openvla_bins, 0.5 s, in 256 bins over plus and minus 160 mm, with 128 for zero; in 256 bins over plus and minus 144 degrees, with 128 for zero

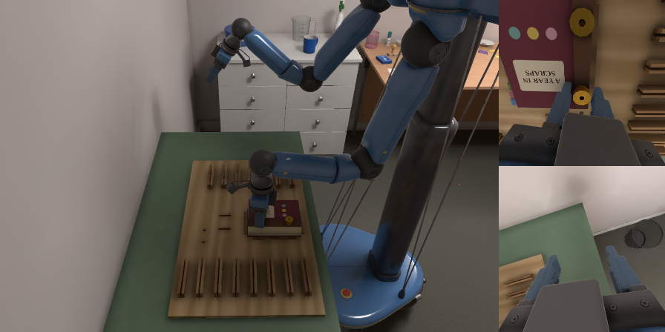R -149 -357 1547, -54 62 57, 12 -61 78, 70. L 35 167 1230, 0 78 62, -18 61 -77, 32. Base. Camera 973, 0 -79 -62

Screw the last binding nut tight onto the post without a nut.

128 128 128 128 128 128 191 129 128 128 128 150 146 1 128 128 128
